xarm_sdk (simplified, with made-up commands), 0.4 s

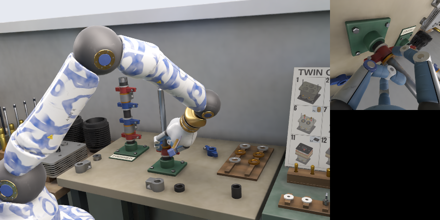R 504 -16 855, 9 72 -69, 4 69 72, 38, tips 0 29 103, 21 12 147, -26 11 148. Base. Camera -173 -727 1268, 66 69 -28, 70 -71 -9
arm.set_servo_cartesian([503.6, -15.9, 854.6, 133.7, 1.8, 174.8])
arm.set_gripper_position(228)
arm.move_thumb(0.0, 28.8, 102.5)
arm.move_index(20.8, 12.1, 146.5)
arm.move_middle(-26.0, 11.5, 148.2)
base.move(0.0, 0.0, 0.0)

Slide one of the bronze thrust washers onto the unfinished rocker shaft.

arm.set_servo_cartesian([503.5, -15.5, 853.0, 133.9, 1.8, 174.7])
arm.set_gripper_position(141)
arm.move_thumb(0.0, 28.8, 102.4)
arm.move_index(14.3, 11.5, 144.6)
arm.move_middle(-19.0, 11.3, 146.7)
base.move(0.1, 0.1, 0.0)
